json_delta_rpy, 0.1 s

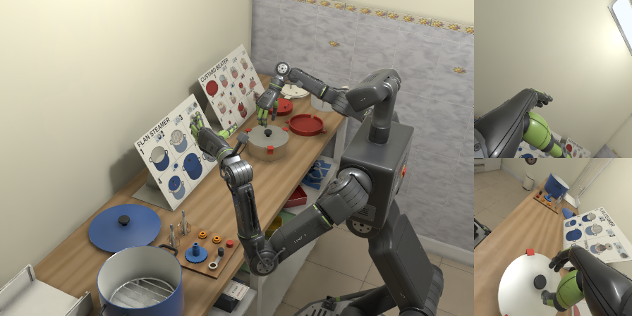R 544 -337 152, -1 -1 -100, 24 97 -1, 45, tips 15 17 124, 23 77 125, 6 77 125, -10 40 66, -22 39 60. L 464 264 500, 33 -94 0, -92 -32 -24, 96, tips 15 12 123, 21 -106 124, 4 -106 125, -13 -107 122, -28 -104 102. Base. Camera -245 1531 1400, 36 -73 -58, -89 -45 1

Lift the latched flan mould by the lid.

{"right": {"position": {"x": 0.7, "y": 1.1, "z": -10.2}, "grip": 0.48}}
